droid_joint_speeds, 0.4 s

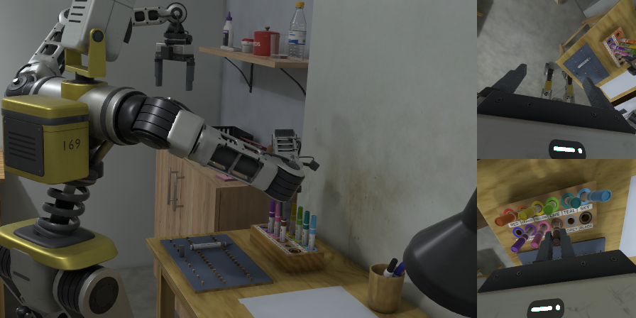R joints 56 41 -55 85 60 -95 65, 515 -272 883, 8 -5 -100, -53 -85 0, 15. L joints 130 22 -112 71 -54 98 -136, 487 129 1199, 0 0 -100, 0 -100 0, 110. Torso joints 428. Base. Camera -841 -1046 1400, 80 55 -23, 58 -81 6

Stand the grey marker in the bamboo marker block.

[0.01, 0.00, 0.01, 0.01, 0.01, -0.02, 0.00, 0.77, 0.00, 0.00, 0.00, 0.01, 0.00, 0.00, 0.00, 0.00, 0.001, 0.000, 0.000, 0.000]
